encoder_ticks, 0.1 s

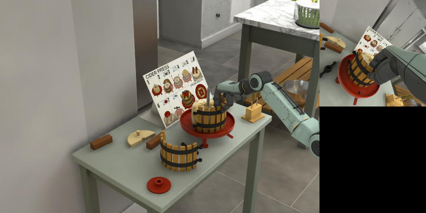R joints 18 -5 119 4 -62 -4, 572 -126 172, 26 -6 -96, 94 -23 27, 4, tips 20 42 148, 31 64 150, 9 66 149, -13 52 67. Torso joints 670. Base. Camera -206 1254 1072, 55 -68 -49, -78 -62 -2
2256,1992,3404,2098,1342,1997,4,20,42,148,31,64,150,9,66,149,-13,52,67,670,0,0,2048

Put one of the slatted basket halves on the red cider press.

2256,1991,3404,2097,1345,1998,0,21,54,144,30,59,148,8,59,146,-13,52,67,670,0,0,2048
